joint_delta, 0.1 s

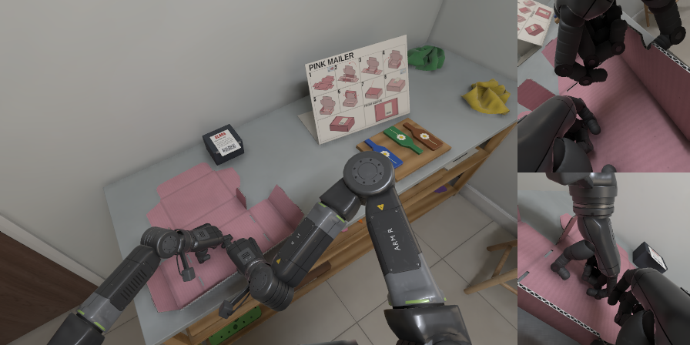R joints 115 26 -117 132 33 -84 115, 472 -58 798, 27 0 -96, 96 5 27, 29, tips 17 17 107, 16 77 107, 6 44 74, -10 40 66, -21 39 59. L joints 97 23 -96 79 109 -49 -38, 552 -15 748, 1 -1 -100, -8 100 -1, 24, tips 17 -20 106, 16 -74 107, 6 -43 74, -10 -40 66, -21 -40 59. Torso joints 152. Base. Camera 164 -11 1561, 56 -26 -78, -51 -86 -8

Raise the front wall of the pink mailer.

R523551498469541577439498t497501498i499500500m500500500r500500500l500500500 L488499495495498503491501t500501501i499499503m500500499r500500500l500500500 B500500500
